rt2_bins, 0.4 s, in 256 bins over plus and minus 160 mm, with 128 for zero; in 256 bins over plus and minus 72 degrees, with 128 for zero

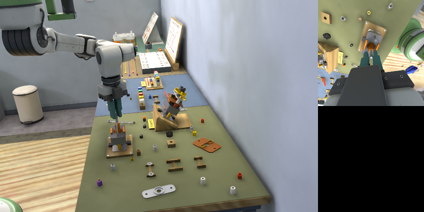R 579 25 144, 0 0 -100, -86 -50 0, 15. Base. Camera 658 -991 608, 8 91 -40, 99 -11 -6

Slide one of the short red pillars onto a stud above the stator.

0 140 119 159 126 127 130 186 128 128 128
